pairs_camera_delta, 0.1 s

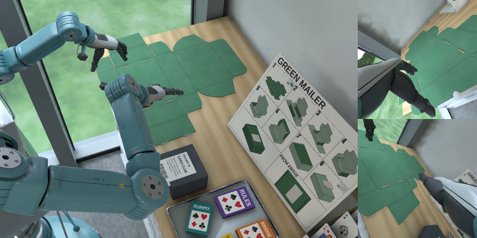R -76 -19 1243, 1 61 79, 72 -55 42, 28, tips 56 104 74, 27 140 101, 4 153 102. L -238 -192 1404, -6 57 82, -86 39 -33, 96, tips 15 12 123, 21 -106 124, 4 -106 125. Base. Camera 1908, -1 -62 -79

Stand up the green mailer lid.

R: position x=+0 y=+0 z=+0 grip=+1 index index_x=+0 index_y=+3 index_z=-3 middle middle_x=+0 middle_y=+0 middle_z=+0 | L: position x=+5 y=-56 z=+38 rotation rx=-1.1 ry=-0.9 rz=-3.2 | base forward=+0 left=+0 turn_left=+0.0
